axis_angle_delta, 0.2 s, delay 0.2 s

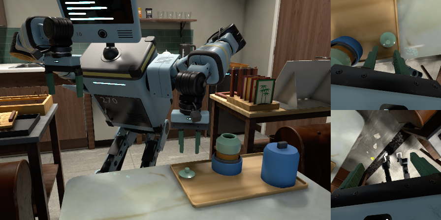R 494 30 253, 0 0 -100, 0 -100 0, 110. L 458 462 99, 0 1 -100, 22 -98 -1, 36. Base. Camera 1155 651 429, -90 -35 -27, -36 93 0

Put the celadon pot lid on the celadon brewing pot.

right position: 0.0 0.0 0.0
left position: 0.6 -0.5 -4.3; rotation: -0.48 -0.88 -0.02 0.5
base: 0.0 0.0 0.0
